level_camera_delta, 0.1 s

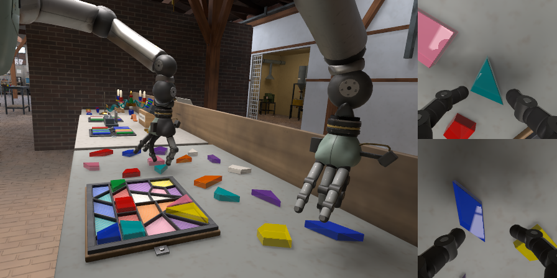R 262 223 512, -3 100 -3, -69 -4 -72, 52, tips 0 -36 145, 23 102 129, 0 34 147, -23 102 129. L -152 253 897, -3 100 0, 84 2 -53, 44, tips 0 31 145, 23 -103 129, 0 -30 146, -23 -103 129. Base. Camera 298, 1 19 98, 100 -5 0

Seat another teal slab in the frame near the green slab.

R500500499500500500501t500500500i500500500m500500500r500500500 L502501508501500500500t500500500i500500500m500500501r500501501 B500500500
